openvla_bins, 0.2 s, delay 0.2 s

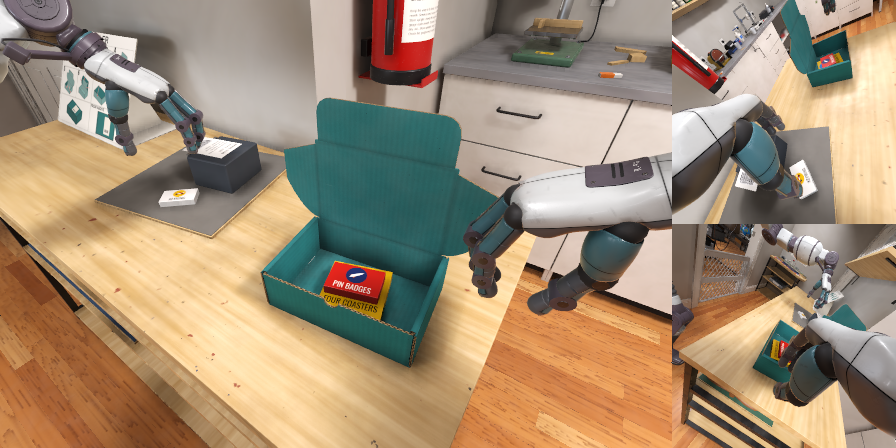R 187 67 366, -9 74 67, -87 -38 30, 30, tips 21 33 153, 30 83 154, 6 83 154. L -335 -152 674, 4 79 62, -100 7 -3, 99, tips 21 2 153, 30 -117 155, 5 -118 154. Base. Camera 441, -3 -79 -62

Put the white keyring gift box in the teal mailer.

128 128 128 128 128 128 64 128 128 128 128 128 128 128 128 128 128 128 129 128 128 128 212 128 128 128 128 128 128 128 128 128 128 128 128
